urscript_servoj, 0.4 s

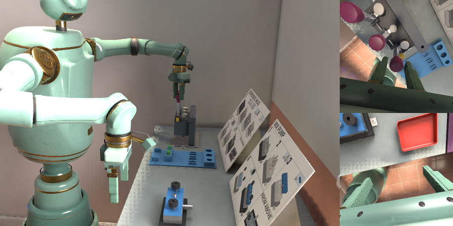R joints 37 85 -41 116 113 -101 60, 367 -436 955, 0 0 -100, 0 -100 0, 110. L joints 97 62 -92 101 125 -108 114, 473 346 1015, 0 0 -100, 65 -76 0, 36. Torso joints 349. Base. Camera 562 -1246 1404, -8 96 -28, 100 9 2
servoj([0.6515, 1.4781, -0.7070, 2.0220, 1.9676, -1.7566, 1.0544]) # right
rq_move(0) # right
servoj([1.6901, 1.0861, -1.5979, 1.7636, 2.1755, -1.8857, 1.9834]) # left
rq_move(171) # left
set_torso([0.349])
set_base([0.000, 0.000, 0.0000])

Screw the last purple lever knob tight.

servoj([1.6890, 1.0848, -1.5977, 1.7616, 2.1748, -1.8851, 1.9823]) # left
rq_move(255) # left
set_base([0.000, 0.000, 0.0003])
